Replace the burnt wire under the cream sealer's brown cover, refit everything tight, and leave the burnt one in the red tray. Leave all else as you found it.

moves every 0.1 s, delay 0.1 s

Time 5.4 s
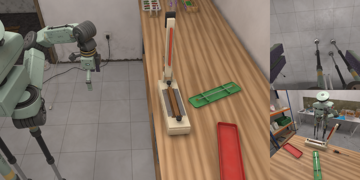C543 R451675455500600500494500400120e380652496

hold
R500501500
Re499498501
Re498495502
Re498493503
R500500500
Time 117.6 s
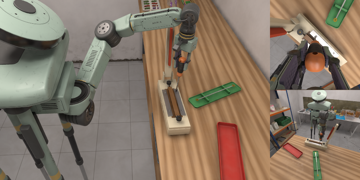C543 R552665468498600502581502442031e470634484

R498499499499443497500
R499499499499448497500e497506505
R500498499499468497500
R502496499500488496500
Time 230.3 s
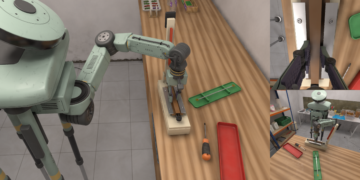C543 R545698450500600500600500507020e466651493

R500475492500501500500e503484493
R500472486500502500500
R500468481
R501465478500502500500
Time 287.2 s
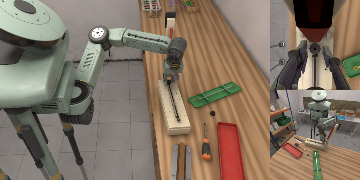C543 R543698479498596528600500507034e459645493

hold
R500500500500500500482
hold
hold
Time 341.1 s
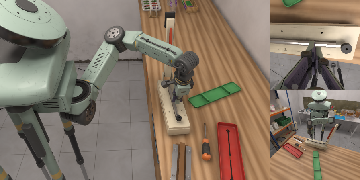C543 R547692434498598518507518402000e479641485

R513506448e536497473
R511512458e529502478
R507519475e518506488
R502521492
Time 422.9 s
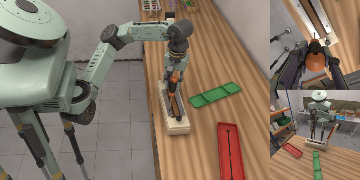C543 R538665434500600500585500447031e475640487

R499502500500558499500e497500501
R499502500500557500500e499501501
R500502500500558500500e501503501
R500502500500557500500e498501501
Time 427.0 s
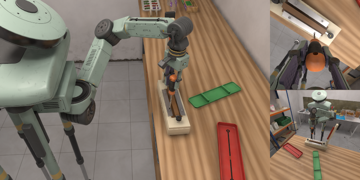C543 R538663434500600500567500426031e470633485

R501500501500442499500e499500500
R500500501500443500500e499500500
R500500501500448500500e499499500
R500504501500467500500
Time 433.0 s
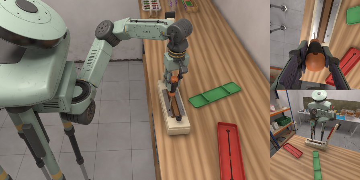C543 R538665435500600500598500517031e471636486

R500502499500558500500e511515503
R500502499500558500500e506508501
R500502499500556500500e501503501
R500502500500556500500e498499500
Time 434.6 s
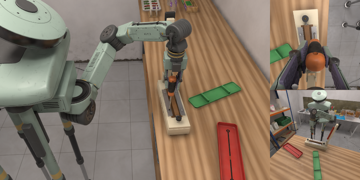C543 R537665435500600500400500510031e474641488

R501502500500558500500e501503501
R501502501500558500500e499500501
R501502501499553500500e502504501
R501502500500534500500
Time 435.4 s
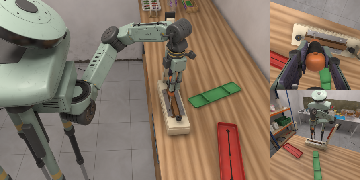C543 R538665435500600500469500595031e475643488

R500494499500496500500
R499494499500476500500e491484496
R499496500500455500500e483475494
R500498500499446500500e482475493
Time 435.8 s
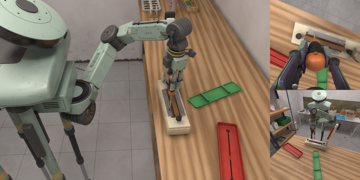C543 R538664435500600501446499584031e472637486

R500500499499445499500e490487496
R500500499500443500500e497497499
R500500499500443500500e502501500
R500500499500443500500e500498499
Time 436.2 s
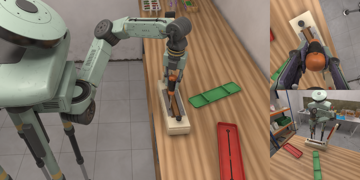C543 R538663435500600500403500526031e469633485

R500500499500444500500e499498499
R500499499500444500500e501500500
R501499499500443500500e503502501
R501500500500443500500e500499499
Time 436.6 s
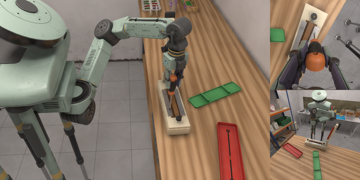C543 R538663434500600500417500444031e469633485

R501500500500443500500e499499499
R501499500500444500500e502502501
R501500500500444500500e502503501
R501500501500443500500e498498500
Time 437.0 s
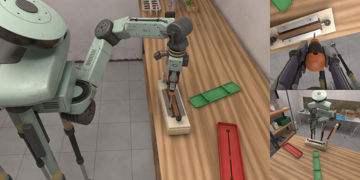C543 R538663434500600500488500401031e470633485

R500500501500443500500e498498500
R500499500500443499500e501502501
R501500500500444499500e501503501
R501500501500444500500e498498499
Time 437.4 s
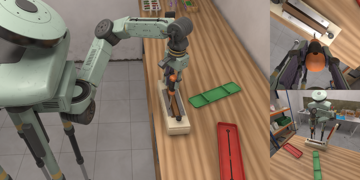C543 R538663435500600500568500426031e470633485

R500500501499443500500e498498500
R499500501499442500500e500502501
R500501501500447500500e500502501
R500504500500468500500
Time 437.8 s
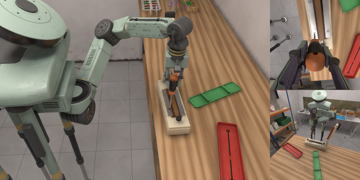C543 R538663435500600500600500503031e470633485

R500507500500492500500
R500506500500519500500
R500502500500541500500
R501502500500551500500
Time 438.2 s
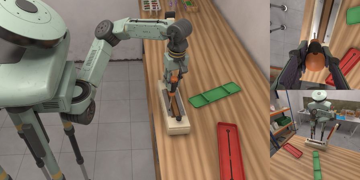C543 R538665435500600500599500510031e472638487

R501502499500553500500e510513503
R500502499500552500500e500499500
R500502499500551500500e500502501
R500502500500553500500e500501500
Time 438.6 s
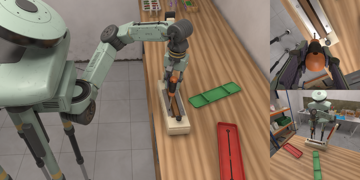C543 R538665435500600500584500445031e475641487

R500502500500552500500e501502500
R500502500500552500500e500502501
R500502500500553500500e497498500
R500502500500553500500e499501501
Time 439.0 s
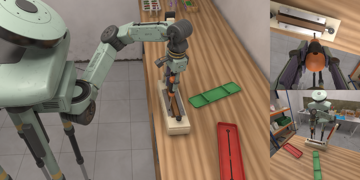C543 R538665434500600500521500402031e475641487

R500502500500552499500e500502501
R500502500500553499500e499501501
R500502500500550500500e501504502
R500502500500532500500
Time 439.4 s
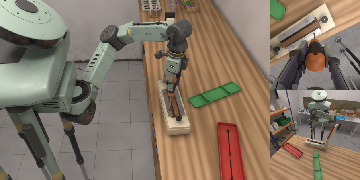C543 R538665435500600500447500416031e475641487

hold
R500502500500504499500
hold
hold
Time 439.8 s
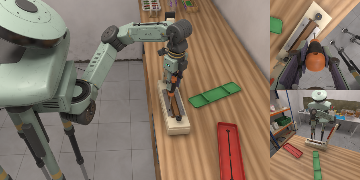C543 R538665435500600500426500432031e476642488

R501502500500522500500e496497500
R500502500500538500500e500502501
R500502500500528500500
R501502500500512500500
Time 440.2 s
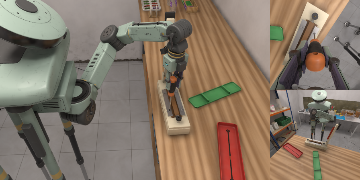C543 R537665435500600500411500454031e475642488

R500502500500502500500
R500501500500498499500
hold
R501500500500499500500
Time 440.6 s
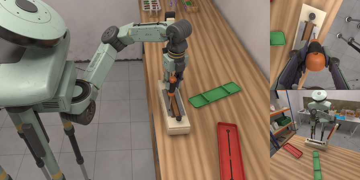C543 R537665435500600500409500459031e476643488

R501498500
R500497500
R500495500
R500495500
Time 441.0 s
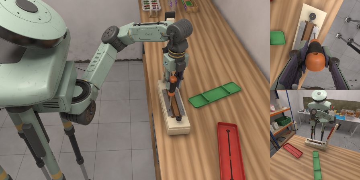C543 R538665435500600500409500459031e476642488

R500495500
R500495500500498500500
R500495502500491500500e494493499
R499494506500482500500e489489499
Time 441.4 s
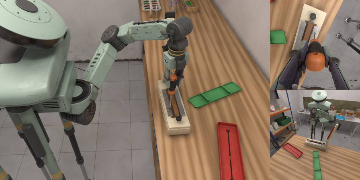C543 R538662435500600500409500458031e476641487

R498495511500468500500e482485499
R498498515500457499500e481489501
R498500518500451499500e482492502
R498500518499448500500e487497503
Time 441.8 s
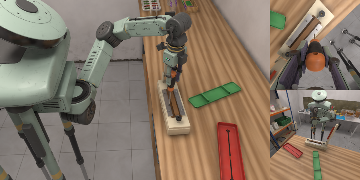C543 R537661439500600501437501423031e470636487

R498499517499448500500e492503505
R498500518500448500500e493504505
R498500518501448500500e492503504
R498500518500448500500e492502503
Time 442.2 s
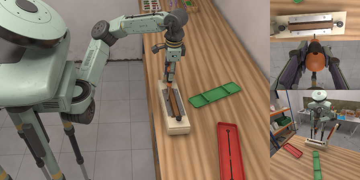C543 R536661448500600500520500402031e464636489

R498499517500447500500e493504504
R497500517500448500500e494505504
R498500517500448500500e493504504
R498500518500449500500e493503503
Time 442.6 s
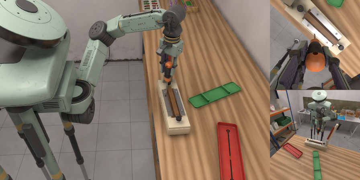C543 R535661455500600500579500439031e461638490

R498499518500449500500e493502503
R498500516500452500500e493501502
R498501512500463500500e495502502
R499502508500476500500e497503502
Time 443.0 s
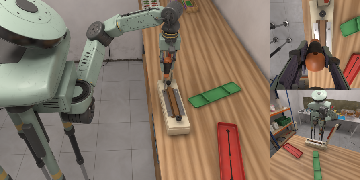C543 R535661462500600500600500509031e458639492

R500501504500488500500e499502501
Re500501501
hold
R500500500500500500500
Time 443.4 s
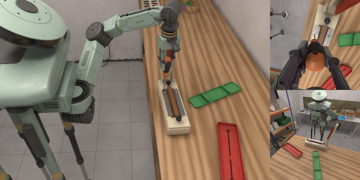C543 R534661464500600500595500531031e458640492

hold
R503502501
R506504502
R505504502
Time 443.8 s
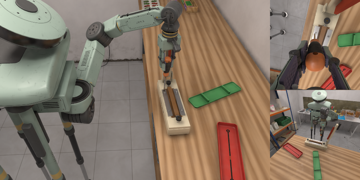C543 R535662465500600500595500531031e458640492

R502504501
R500505500
R499506500500503500500
R500504499500523500500e498500500
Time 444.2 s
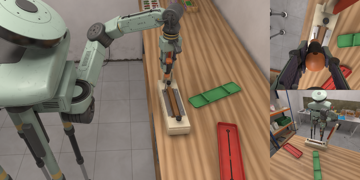C543 R536664465500600500595500531031e459641493

R501502499500545500500e501502500
R501502499500554500500e501501500
R501502499500558500500e501502501
R501502499500558500500e500502501
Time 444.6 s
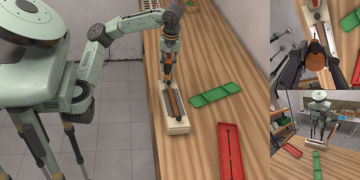C543 R536664465500600500594500467031e459641493

R501502499500557500500e498498499
R500502499500557499500e499501501
R500502499500557499500e499501501
R500502499500556500500e499501501
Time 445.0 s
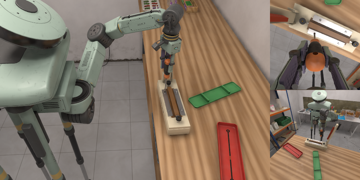C543 R536665464500600500536500407031e459641493

R500502499500557499500e499502501
R500502499500557499500e497499500
R500502499500558499500e498501501
R500502499499558499500e499503502
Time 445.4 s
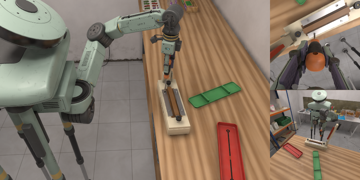C543 R536665464500600501453500412031e459641493

R500502500499557500500e498502501
R500502500499557500500e498503501
R499502500499556500500e497501501
R499502500499558500500e497502502
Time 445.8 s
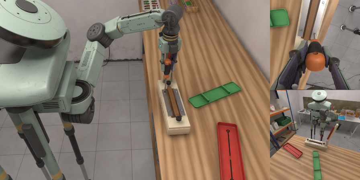C543 R535665464500600501403500476031e459641493

R499502500499558500500e499504502
R500502500499557500500e498500500
R500502501499558501500e500502501
R501502501499557501500e501503502
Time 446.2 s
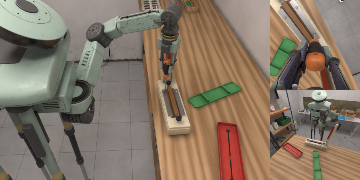C543 R535665465501600501419500558031e458641493

R501502501499554501500e502503501
R500502500499534501500
Re500502501
hold
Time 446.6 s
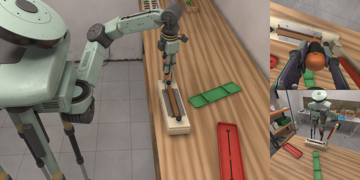C543 R535665465500600501468499595031e459642493

hold
R500498500
R500494500499497501500
R499494499499477500500
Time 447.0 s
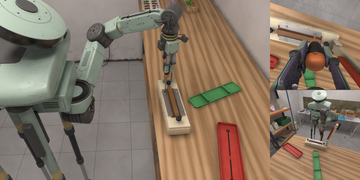C543 R535664465500600500467500595031e458642493

R499497499500455500500e497493497
R500499499500445500500e499498499
R501500499500444500500e501500500
R501500499500444500500e501500500
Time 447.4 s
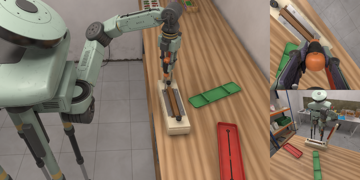C543 R535663465500600500416500554031e458639492

R500500499500444500500e501500500
R501499499500443500500e501499499
R501499499500443500500e500499499
R501500499500444500500e501500500
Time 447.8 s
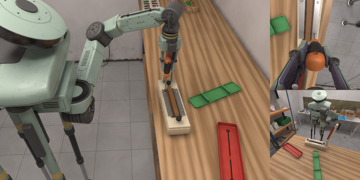C543 R535663464500600500407500463031e458639492

R501500499500442500500e501500500
R501500500500444500500e501500500
R501500500500444500500e501499499
R501500501500443500500e501500500
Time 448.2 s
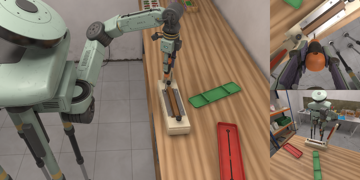C543 R536663464500600500458500409031e458639492

R501499501500444500500e501501500
R501499501500444500500e500500500
R501500501500444500500e500500500
R501500501500443500500e499500500
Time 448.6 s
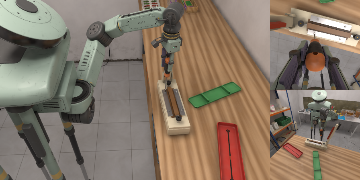C543 R536663464500600500540500409031e459639492

R500500501500443500500e500501500
R499500501500443500500e499501501
R499500501500443499500e499501501
R500499501500444500500e499500500
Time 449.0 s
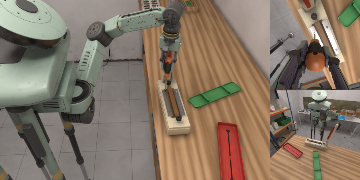C543 R536663465500600500596500472031e459639492

R500500501500448500500e500502501
R500504500500468500500
R499508500500492500500
R500506500500522500500e501507503
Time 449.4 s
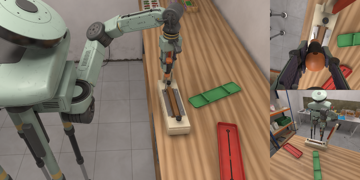C543 R536665465500600500595500530031e458640493

R501502499500545500500e503506502
R501502499500555500500e501501500
R501502499500558500500e501503501
R501502499500557500500e500501500
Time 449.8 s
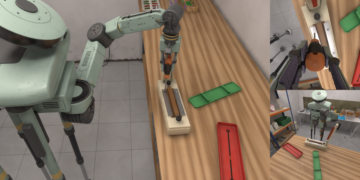C543 R536665465500600500594500467031e459641493

R501502499500558500500e498498499
R500502499500558500500e499502501
R500502499500557499500e498500501
R500502499500558500500e500503502
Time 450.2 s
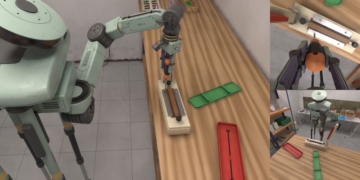C543 R536665464500600500536501407031e459641493

R500502499500557500500e499502501
R500502499500559500500e496498500
R499502499499558500500e498502501
R499502500499557500500e498502501
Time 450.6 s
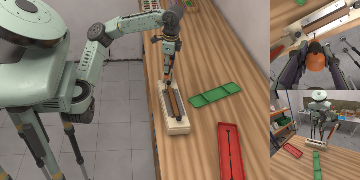C543 R536665464500600501454501411031e459641493

R499502500499558500500e499504502
R499502500499557500500e499504502
R500502500499559500500e497499500
R500502500499558500500e499502501
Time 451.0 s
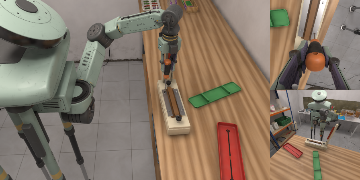C543 R535665464500600501403500476031e459641493

R500502500499558500500e499503502
R500502501499559500500e497499500
R500502501499558500500e499503502
R500502501499558500500e500502501
